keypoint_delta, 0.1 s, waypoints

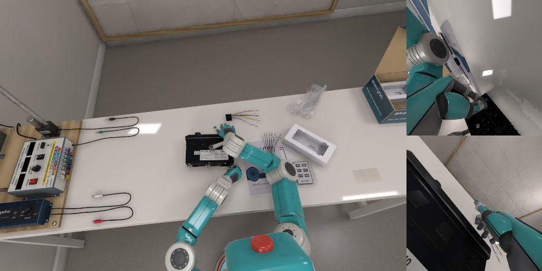R 23 761 416, -11 98 16, -5 -17 98, 0, tips 42 63 53, 15 53 69, 3 54 73, -8 46 67, -21 45 60. L 48 789 301, -14 54 83, -99 -10 -11, 0, tips 10 -24 83, 12 -30 82, 4 -29 45, -6 -27 40, -14 -27 36. Camera 808, -6 87 49, 100 7 0

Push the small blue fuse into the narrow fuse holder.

R501500497498500502498500502t501501499i500499501m500500500r499496499l500500500 L500500502495500499504500500t500491497i501504499m500500500r500500500l500500500
